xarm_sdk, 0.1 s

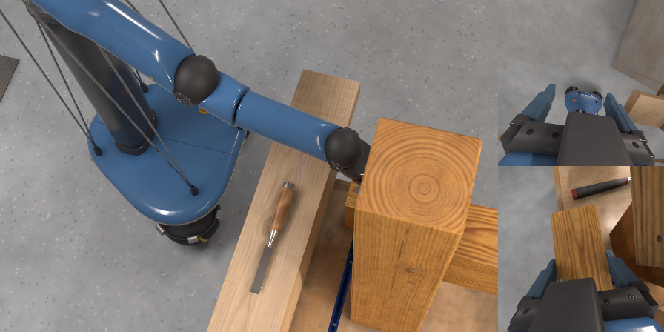R 821 -325 159, 56 0 -83, -1 -100 0, 90. L 683 214 251, 6 -1 -100, 7 -100 1, 94. Camera 845 -907 1637, -22 35 -91, 95 30 -11
right.set_servo_cartesian([820.7, -325.0, 159.1, -179.7, -34.4, -0.6])
right.set_gripper_position(812)
left.set_servo_cartesian([683.5, 214.3, 250.9, 179.3, -3.2, 3.9])
left.set_gripper_position(850)

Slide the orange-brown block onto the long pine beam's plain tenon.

right.set_servo_cartesian([816.8, -287.5, 162.9, -179.7, -34.8, -0.5])
right.set_gripper_position(703)
left.set_servo_cartesian([681.1, 215.9, 252.0, 179.2, -3.3, 4.0])
